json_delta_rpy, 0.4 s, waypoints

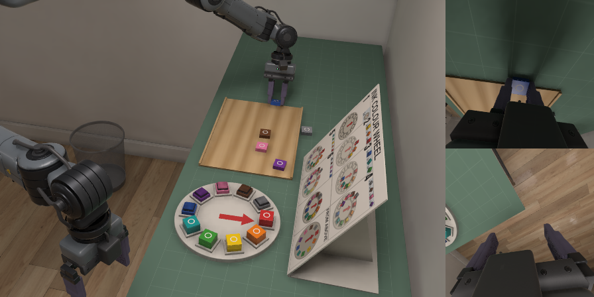R 349 -258 957, 0 0 -100, 0 -100 0, 94. L 243 643 819, 10 -28 -95, 95 31 1, 31. Base. Camera 790 -589 1641, -41 68 -61, 85 53 2

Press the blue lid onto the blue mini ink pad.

{"right": {"position": {"x": 0.0, "y": -0.1, "z": 0.0}}, "left": {"position": {"x": 2.0, "y": -16.4, "z": 36.0}, "rotation": {"roll": 0.4, "pitch": -0.5, "yaw": -3.4}, "grip": 0.21}, "base": {"forward": 0.1, "left": -0.1, "turn_left": 0.0}}
